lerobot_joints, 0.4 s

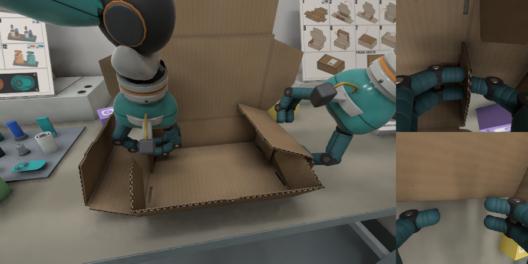R joints 80 74 -92 122 48 -38 69, 465 -175 70, 46 34 -82, 82 21 54, 48, tips 0 -33 130, 12 32 131, -12 32 131. L joints 89 40 -92 106 63 -79 11, 459 92 40, 30 15 -94, -19 98 10, 0, tips 0 12 129, 12 -4 129, -12 -4 129. Torso joints 480. Base. Head 0 33. Camera 197 0 254, 84 0 -55, 0 -100 0
{"right_j1.pos": 79.8, "right_j2.pos": 73.8, "right_j3.pos": -92.3, "right_j4.pos": 122.4, "right_j5.pos": 48.4, "right_j6.pos": -38.0, "right_j7.pos": 69.4, "right_grip.pos": 38, "right_thumb_x.pos": 0.0, "right_thumb_y.pos": -32.8, "right_thumb_z.pos": 129.9, "right_index_x.pos": 11.5, "right_index_y.pos": 31.8, "right_index_z.pos": 130.7, "right_middle_x.pos": -11.5, "right_middle_y.pos": 32.1, "right_middle_z.pos": 130.6, "left_j1.pos": 89.1, "left_j2.pos": 40.1, "left_j3.pos": -91.9, "left_j4.pos": 106.1, "left_j5.pos": 62.8, "left_j6.pos": -78.6, "left_j7.pos": 10.8, "left_grip.pos": 0, "left_thumb_x.pos": 0.0, "left_thumb_y.pos": 11.7, "left_thumb_z.pos": 129.1, "left_index_x.pos": 11.5, "left_index_y.pos": -4.4, "left_index_z.pos": 129.2, "left_middle_x.pos": -11.5, "left_middle_y.pos": -4.2, "left_middle_z.pos": 129.4, "t1.pos": 479.5, "forward.pos": 0.0, "left.pos": 0.0, "turn_left.pos": 0.0, "pan.pos": 0.0, "tilt.pos": 33.2}

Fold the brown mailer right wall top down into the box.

{"right_j1.pos": 91.4, "right_j2.pos": 72.6, "right_j3.pos": -105.1, "right_j4.pos": 119.1, "right_j5.pos": 64.3, "right_j6.pos": -26.3, "right_j7.pos": 36.5, "right_grip.pos": 38, "right_thumb_x.pos": 0.0, "right_thumb_y.pos": -33.4, "right_thumb_z.pos": 129.8, "right_index_x.pos": 11.5, "right_index_y.pos": 32.1, "right_index_z.pos": 130.5, "right_middle_x.pos": -11.5, "right_middle_y.pos": 32.5, "right_middle_z.pos": 130.5, "left_j1.pos": 89.1, "left_j2.pos": 40.1, "left_j3.pos": -92.0, "left_j4.pos": 106.0, "left_j5.pos": 62.6, "left_j6.pos": -78.7, "left_j7.pos": 10.9, "left_grip.pos": 0, "left_thumb_x.pos": 0.0, "left_thumb_y.pos": 5.2, "left_thumb_z.pos": 127.4, "left_index_x.pos": 11.5, "left_index_y.pos": 3.2, "left_index_z.pos": 125.1, "left_middle_x.pos": -11.5, "left_middle_y.pos": 2.4, "left_middle_z.pos": 125.8, "t1.pos": 478.2, "forward.pos": -0.1, "left.pos": -0.1, "turn_left.pos": 0.0, "pan.pos": 0.0, "tilt.pos": 33.1}
